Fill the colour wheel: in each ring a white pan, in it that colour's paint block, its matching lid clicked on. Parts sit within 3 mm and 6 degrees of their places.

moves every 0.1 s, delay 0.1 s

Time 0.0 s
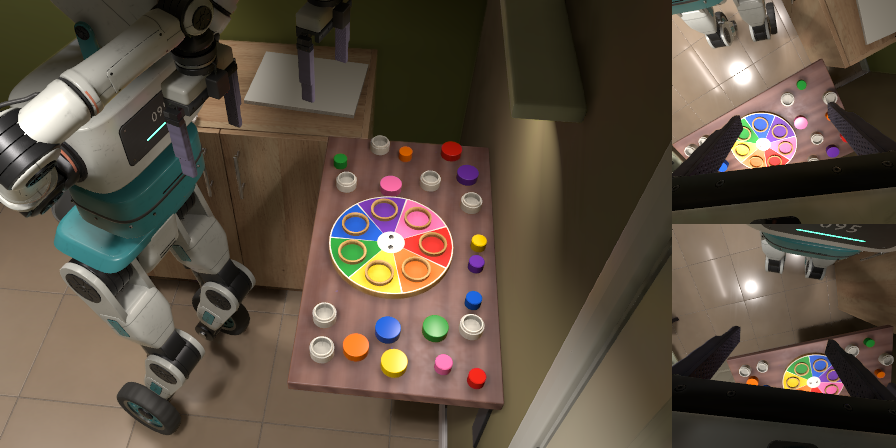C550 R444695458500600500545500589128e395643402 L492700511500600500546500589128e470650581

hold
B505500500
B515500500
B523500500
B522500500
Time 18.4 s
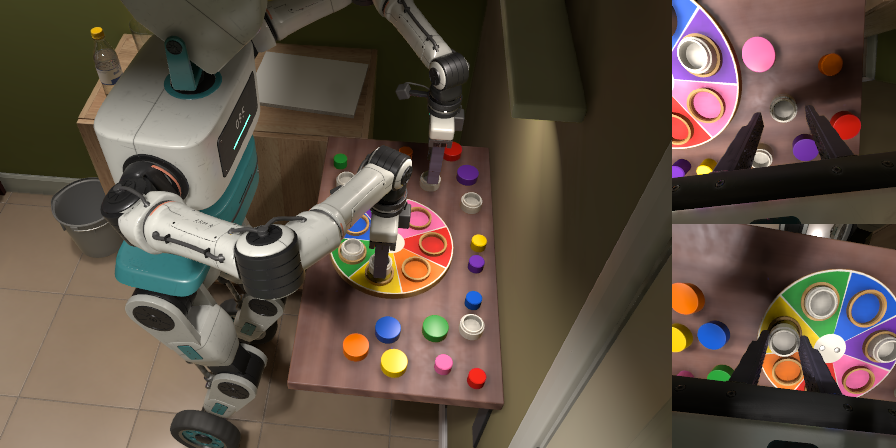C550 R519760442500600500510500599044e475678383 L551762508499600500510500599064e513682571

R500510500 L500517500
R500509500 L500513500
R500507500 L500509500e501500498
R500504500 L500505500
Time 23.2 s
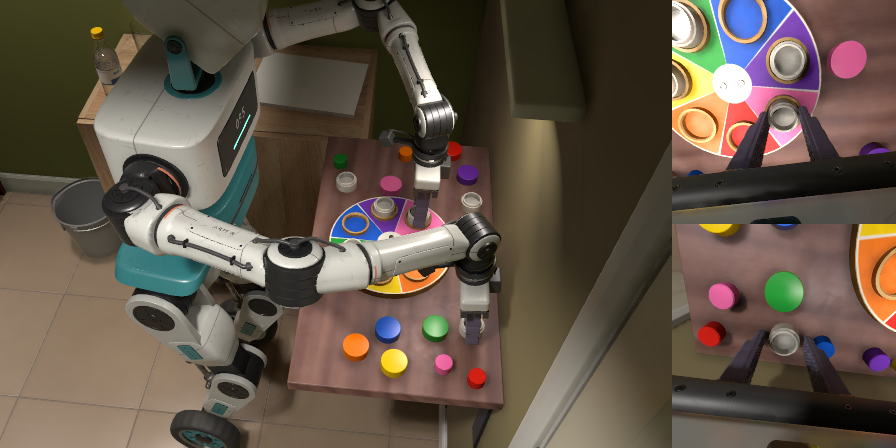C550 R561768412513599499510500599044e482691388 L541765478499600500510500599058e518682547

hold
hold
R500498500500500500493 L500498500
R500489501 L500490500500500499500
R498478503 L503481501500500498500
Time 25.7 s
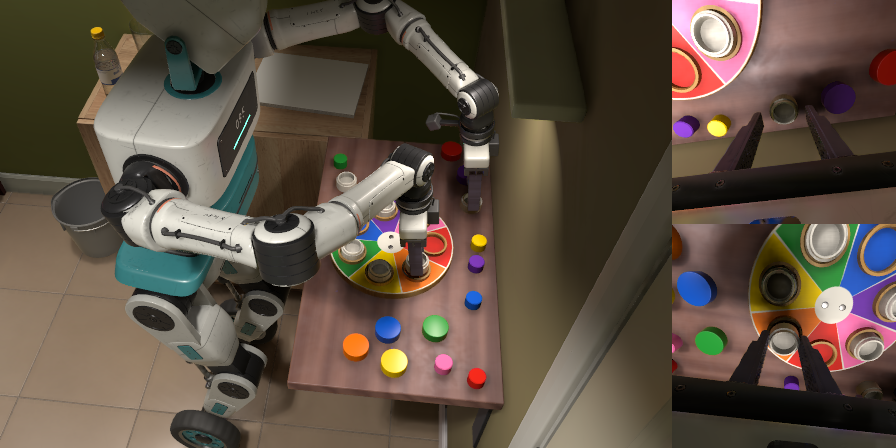C550 R537762445513599499510500599044e480680390 L572765491512599499511500599064e518686550

R500508500e501500502 L500511500
R500505500 L500507500
R500502500 L500503500
L500501500
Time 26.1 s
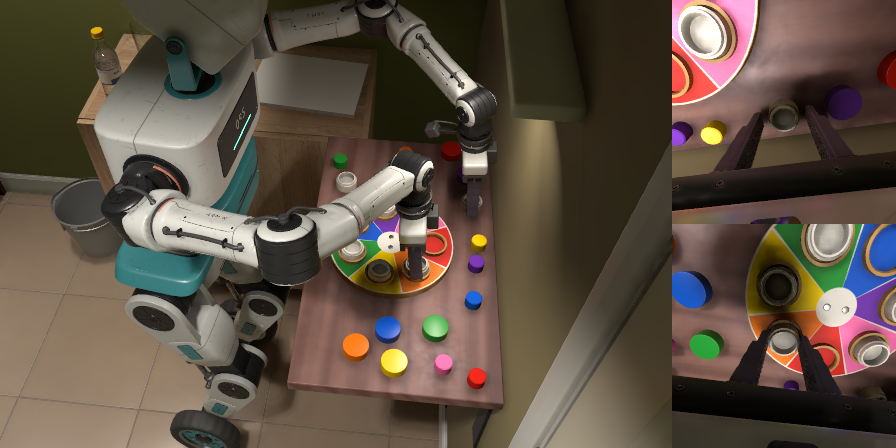C550 R537764445513599499510500599044e480680390 L572768491512599499511500599064e519687550

hold
R500500500500500500513 L500500500500500500475
hold
hold
hold
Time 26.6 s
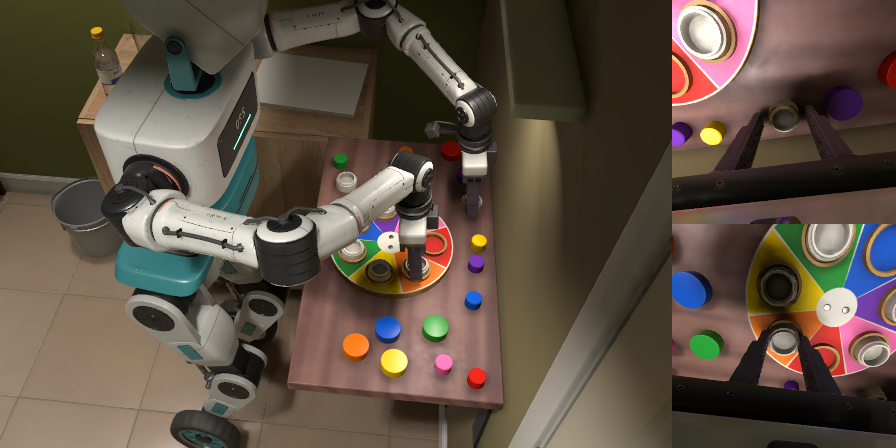C550 R537764445513599499510500599052e480680390 L572768491512599499511500599045e519688550

hold
hold
R500498500 L500498500500500500492
R500488499500500501500 L499492498
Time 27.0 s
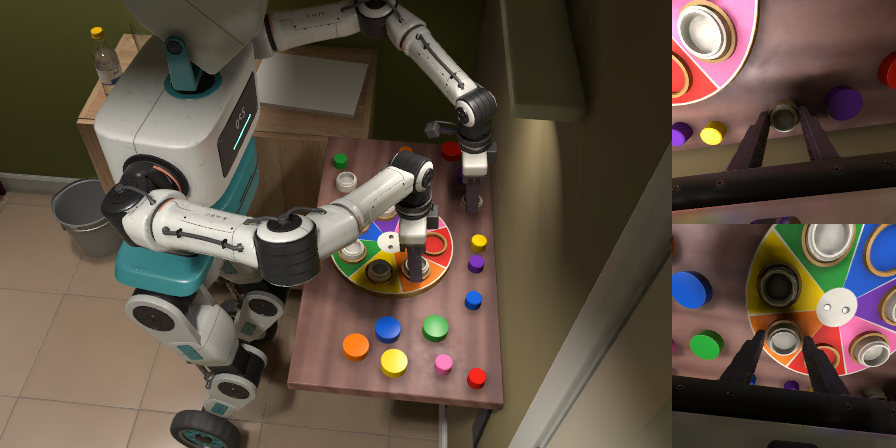C550 R537764445513599499510500599057e480680390 L572768491512599499511500599044e519687550

R500477497500500502500 L497485495
R502469488500500502500 L491480489
R504468476500500502493 L486480483
R506478463501500503500 L482483478500500500500e497486490
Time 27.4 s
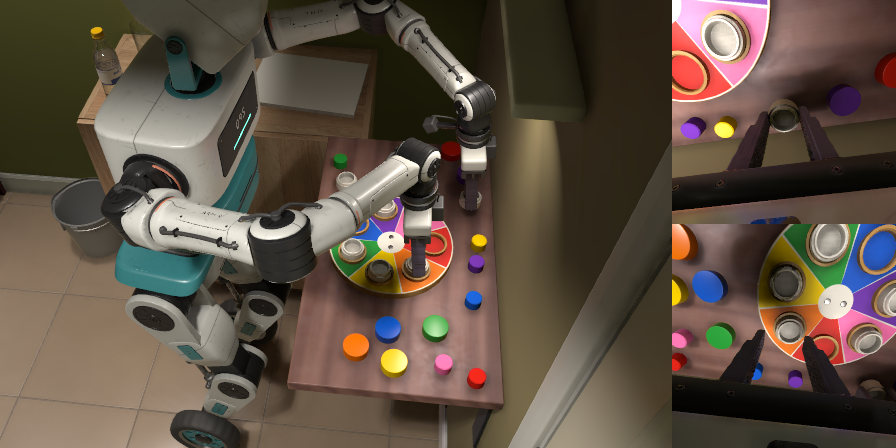C550 R539750437510600499510500599057e478676388 L567760485512599499511500599044e518684548

R508491453501500503500 L479487475e497487487
R508502450500500503500 L478491473e498492485
R508507450499500503500 L478495472e497493484
R508510450500500503500 L478497472e498495482
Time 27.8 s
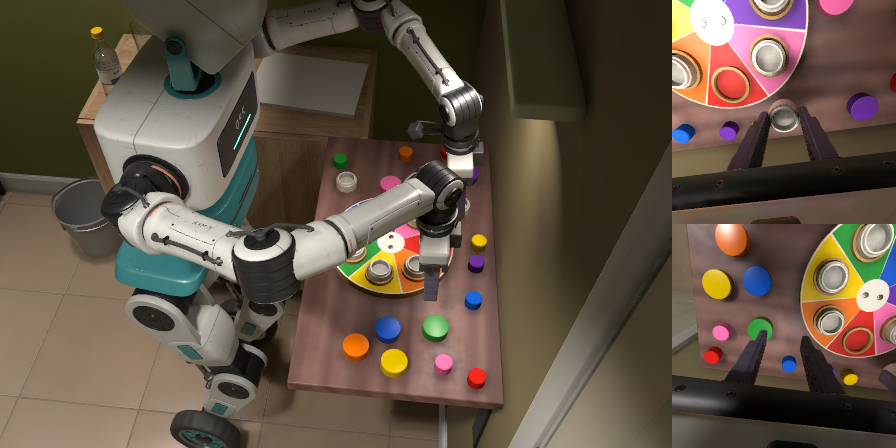C550 R542751416505600500510500600050e473679380 L558756473513599499510500599044e517679542

R508512451500500502500 L478499472
R508514455500500502500 L479501474
R507514460499500502500 L481504477
R505513469499500502500 L486506483
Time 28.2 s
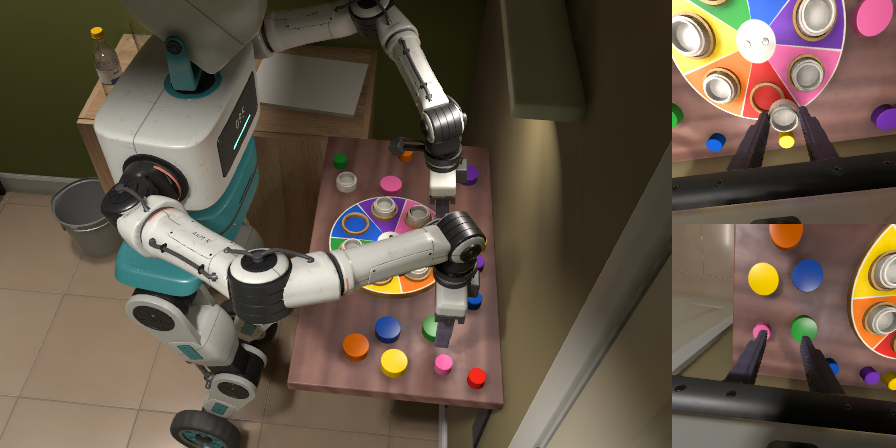C550 R545757398501600500510499600050e472684376 L550757463513599499510499599044e516679534

R503511479 L491506488
R502506490 L496503494499500500500
R501502497 L499501498
hold
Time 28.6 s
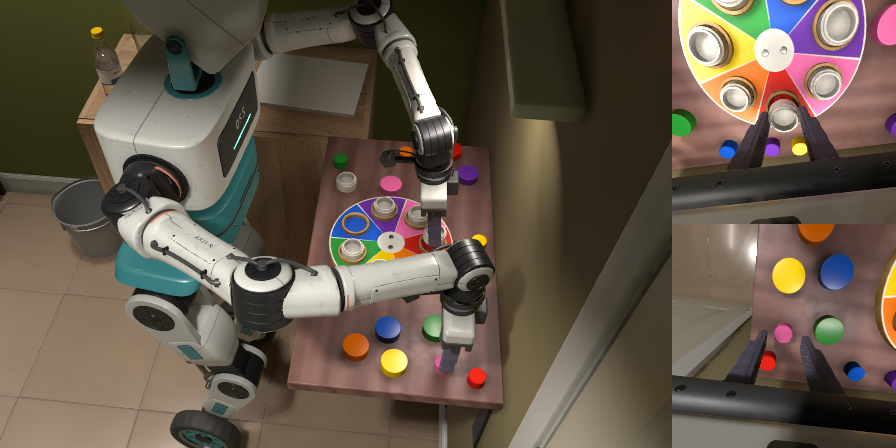C550 R546760393500600500510500600050e472686376 L547758460513599498510500599044e516680532

R500500500500500501500
hold
hold
R500507500 L499505500
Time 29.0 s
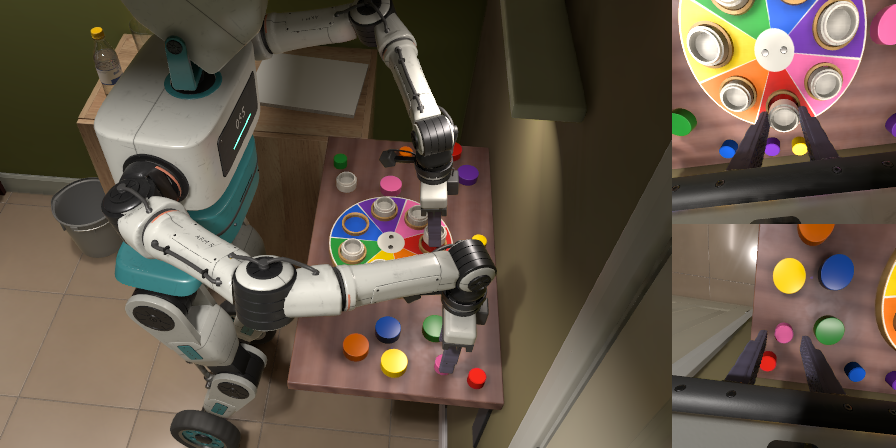C550 R546760393499600500510500600050e473686377 L548758460513599498510500599044e516680532

R500515500 L499510499
R500517499 L499512499
R500514500 L500510500
R500510500 L500508500
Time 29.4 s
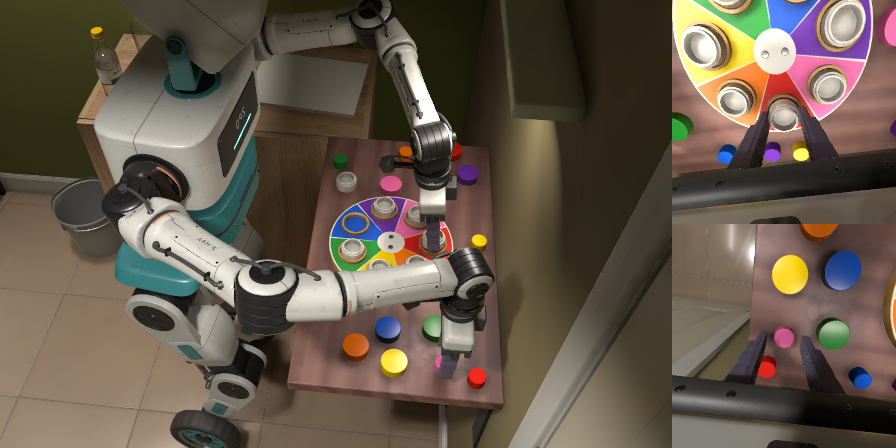C550 R546767393499600500510500600050e473689376 L547763460512599499510500599044e517682531

R500507500 L500505500e499498498
L500503500e499497498
Le500500499
hold
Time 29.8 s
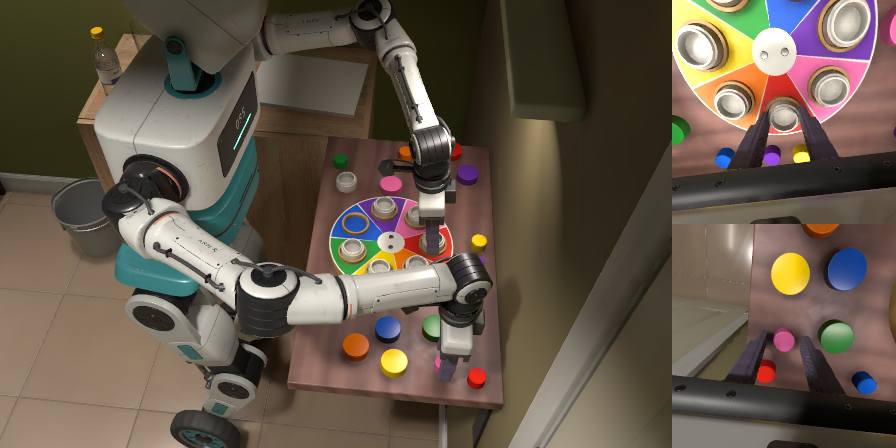C550 R546768393500600500510500600050e473690376 L547764460513599499510500599044e516682531

R500500500500500500474 L500500500500500500513
hold
hold
hold
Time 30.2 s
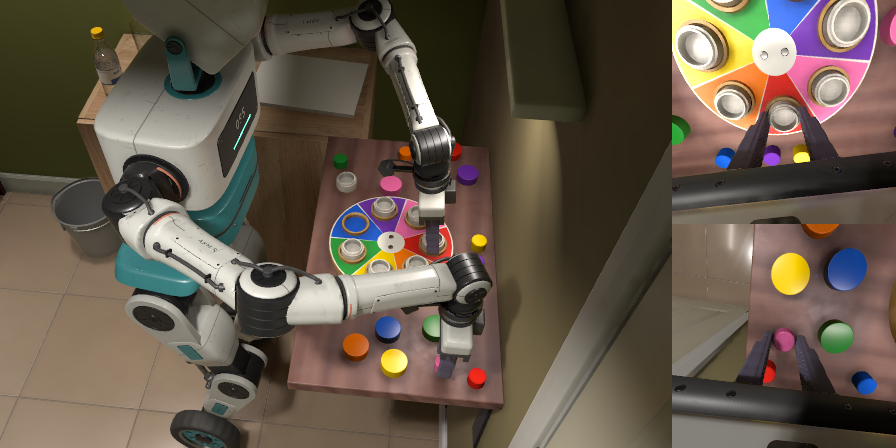C550 R546768393500600500510500600030e473690376 L547764460513599499510500599057e516682531

hold
hold
R500498501500500500492 L500498500
R500488504e499490502 L500489501
R500478510 L500478503500500501500
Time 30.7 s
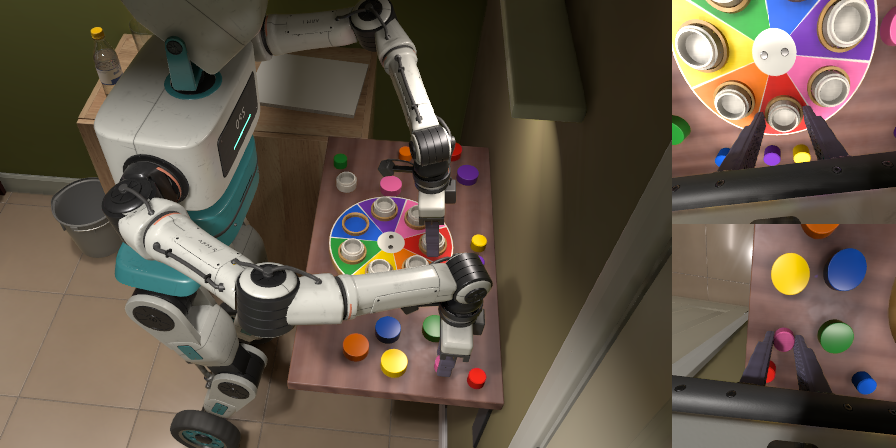C550 R546766393500600500510500600030e473689376 L547762460513599499510500599057e516681531

R499475524 L498471512
R497478539 L497470523500500502493
R497483549 L495478535501500503500
R498487552 L495488543e497489540
